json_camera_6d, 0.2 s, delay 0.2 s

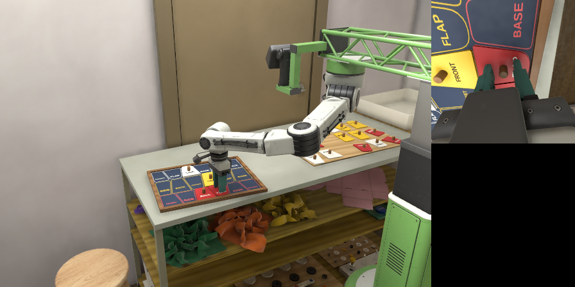R 17 169 1466, 3 92 39, 45 34 -83, 33. Base. Camera 762, -3 -92 -39
{"arm": {"position": [0.017, 0.169, 1.466], "rotation": [0.892, -0.201, 0.405, 0.451, 0.339, -0.826], "gripper": 0.033}, "base": [0.000, 0.000, 0.000]}

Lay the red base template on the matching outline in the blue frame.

{"arm": {"position": [0.020, 0.135, 1.464], "rotation": [0.892, -0.200, 0.405, 0.451, 0.338, -0.826], "gripper": 0.033}, "base": [0.000, 0.000, 0.000]}
